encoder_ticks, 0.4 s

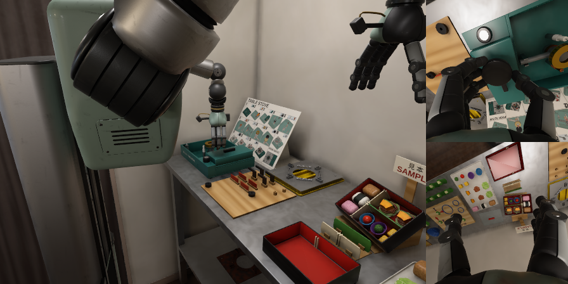R joints 140 13 -127 88 -71 49 67, 550 -103 1334, 0 0 -100, 0 100 0, 126, tips 0 -75 145, 23 74 147, 0 74 147, -23 74 147. L joints 78 94 -96 101 -72 -2 -1, 344 577 994, -1 -1 -100, 13 99 -1, 50, tips 0 34 144, 23 -24 147, 0 -34 146, -23 -24 147. Torso joints 887. Base. Camera 99 -581 1432, 18 92 -34, 98 -20 -3
3642,2197,608,3044,1237,2607,2805,126,0,-75,145,23,74,147,0,74,147,-23,74,147,2932,3116,953,3196,1230,2026,2040,50,0,34,144,23,-24,147,0,-34,146,-23,-24,147,887,0,0,2048

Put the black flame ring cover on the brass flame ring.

3642,2197,608,3044,1237,2607,2805,126,0,-75,145,23,74,147,0,74,147,-23,74,147,2889,3072,969,2902,1245,2109,1804,36,0,13,139,23,-12,143,0,-22,144,-23,-11,143,887,0,0,2048
